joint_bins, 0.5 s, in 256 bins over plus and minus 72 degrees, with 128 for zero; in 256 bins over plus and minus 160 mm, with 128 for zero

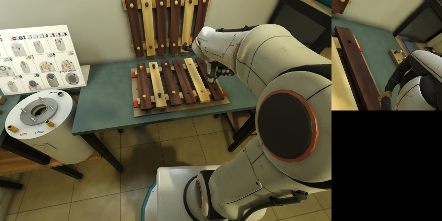R joints 0 -4 121 -62 55 58, 557 -115 92, -4 -14 -99, 69 -72 7, 1, tips 24 50 154, 26 82 156, 9 64 89, -15 61 79, -31 59 72. Torso joints 367. Camera 13 154 603, 58 -2 -81, -3 -100 0

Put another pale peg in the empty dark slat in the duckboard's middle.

99 123 134 120 151 144 0 128 128 128 128 128 128 128 128 128 128 128 128 128 128 128 128
